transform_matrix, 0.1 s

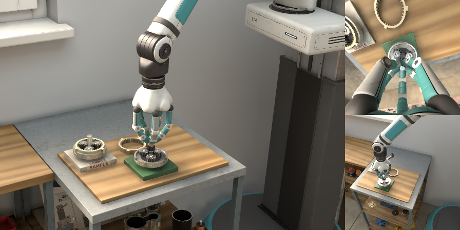R 654 184 107, 0 0 -100, -34 94 0, 9, tips 0 -12 146, 12 -4 146, 8 10 146, -8 10 146, -12 -4 146. Camera 1293 1396 812, -45 -78 -42, -87 48 4
matrix: -0.941 -0.340 0.003 0.654 -0.340 0.941 -0.002 0.184 -0.002 -0.003 -1.000 0.107; gripper: 0.009; thumb: 0.000 -0.012 0.146; index: 0.012 -0.004 0.146; middle: 0.008 0.010 0.146; ring: -0.008 0.010 0.146; little: -0.012 -0.004 0.146

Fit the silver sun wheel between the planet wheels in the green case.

matrix: -0.931 -0.364 -0.005 0.653 -0.364 0.931 -0.009 0.183 0.008 -0.007 -1.000 0.105; gripper: 0.000; thumb: 0.000 -0.009 0.144; index: 0.005 -0.002 0.143; middle: 0.004 0.006 0.143; ring: -0.004 0.005 0.143; little: -0.007 -0.003 0.144
